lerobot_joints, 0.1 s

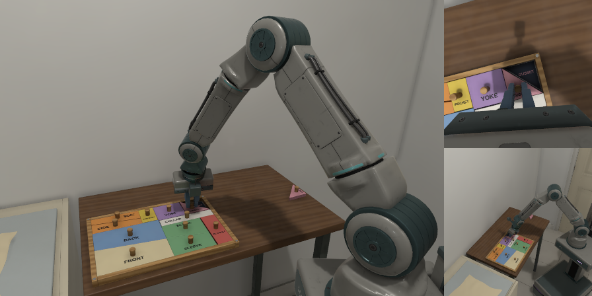R joints 47 37 4 108 -34 22 62, 429 -410 39, 8 -31 -95, -97 -25 0, 14. Torso joints 507. Base. Camera 340 449 554, 0 -93 -36, -100 -1 2
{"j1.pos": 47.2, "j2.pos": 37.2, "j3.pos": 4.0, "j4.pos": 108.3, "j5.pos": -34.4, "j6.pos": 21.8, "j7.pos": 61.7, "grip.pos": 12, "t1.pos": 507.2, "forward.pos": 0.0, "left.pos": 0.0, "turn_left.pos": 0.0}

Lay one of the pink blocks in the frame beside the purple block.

{"j1.pos": 47.0, "j2.pos": 37.5, "j3.pos": 3.8, "j4.pos": 108.3, "j5.pos": -34.5, "j6.pos": 21.6, "j7.pos": 61.8, "grip.pos": 0, "t1.pos": 507.2, "forward.pos": 0.0, "left.pos": 0.0, "turn_left.pos": 0.0}
